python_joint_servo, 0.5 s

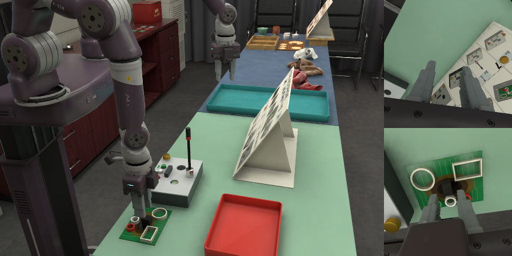R joints 9 20 80 80 -35 0 34, 299 -225 857, 0 0 -100, -13 -99 0, 30. L joints 14 29 27 83 0 40 -85, 480 297 1052, 0 0 -100, 95 32 0, 39. Torso joints 839. Base. Camera 558 -917 1451, -15 88 -45, 99 15 -3
right.servo_j([0.151, 0.342, 1.401, 1.392, -0.612, 0.005, 0.596])
right.gripper.move(0.030)
left.servo_j([0.250, 0.513, 0.471, 1.453, -0.006, 0.702, -1.490])
left.gripper.move(0.039)
torso.move(0.839)
base.move(0.000, 0.000, 0.000)

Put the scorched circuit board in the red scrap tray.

right.servo_j([0.147, 0.423, 1.470, 1.242, -0.608, 0.004, 0.594])
